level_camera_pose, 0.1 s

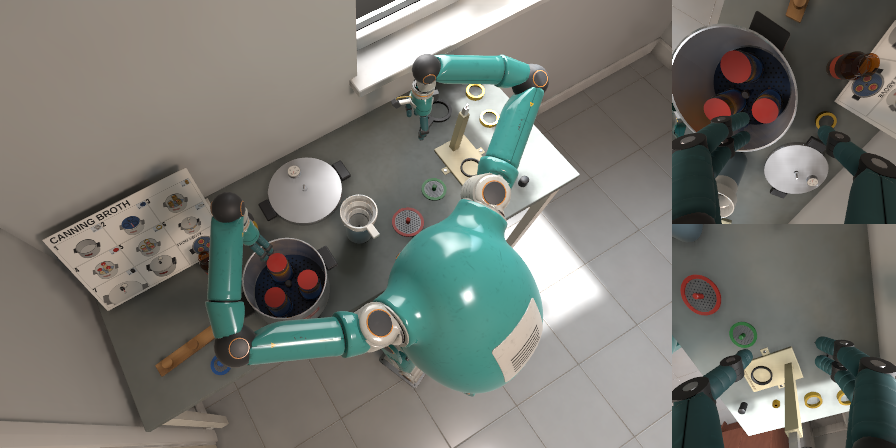R 176 1210 847, 0 100 0, -22 0 98, 69, tips 0 -44 145, 12 43 147, -12 43 147. L -288 1188 461, 1 100 0, -84 1 54, 75, tips 0 47 145, 12 -46 147, -12 -46 147. Base. Camera 1424, -5 92 40, 100 5 0
R544802462500600500478500598069t500500500i500500500m500500500 L428797365501600500416501554075t500500500i500500500m500500500 B500500500

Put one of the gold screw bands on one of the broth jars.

R544802462500600500478500598070 L422801379500600500418500557076m500499500
